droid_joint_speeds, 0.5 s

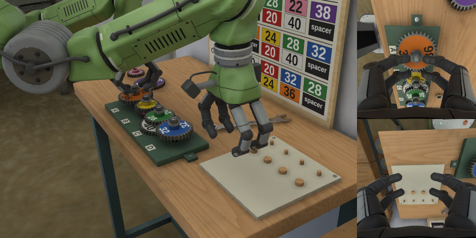R joints 29 -14 56 68 124 143 5, 431 -389 106, 0 0 -100, 0 100 0, 55, tips 19 -35 135, 18 35 135, -18 35 135, -18 -35 135. L joints -28 -12 40 80 127 138 -25, 417 22 61, 0 0 -100, 100 -1 0, 21, tips 18 19 130, 18 -19 131, -18 -18 131, -18 19 130. Torso joints 812. Base. Camera 92 -864 466, 39 79 -47, 88 -47 -7

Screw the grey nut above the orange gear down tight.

[0.00, 0.00, 0.00, 0.00, 0.00, 0.00, 0.00, 0.56, 0.000, 0.000, 0.000, 0.000, 0.000, 0.000, 0.000, 0.000, 0.000, 0.000, 0.000, 0.000, 0.09, 0.22, -0.34, 0.18, -0.09, 0.12, 2.05, 0.84, 0.000, 0.000, 0.000, 0.000, 0.000, 0.000, 0.000, 0.000, 0.000, 0.000, 0.000, 0.000, 0.000, 0.000, 0.000, 0.000]
